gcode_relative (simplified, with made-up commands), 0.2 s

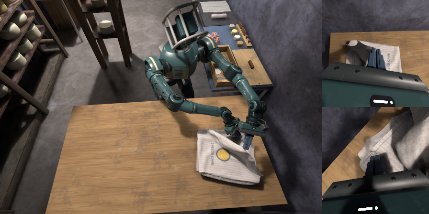R 659 83 71, 65 30 -69, 42 -91 0, 2. L 738 -28 246, 56 -50 -66, -66 -75 0, 2. Base. Camera 786 -506 1060, -48 21 -85, 45 89 -3

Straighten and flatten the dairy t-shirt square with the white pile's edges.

T1 G91 G1 X5.5 Y-2.2 Z1.1 A0.5 B-0.4 C-2.7 S0.0
T2 G91 G1 X0.0 Y0.0 Z0.0 A0.0 B0.0 C0.0 S0.0
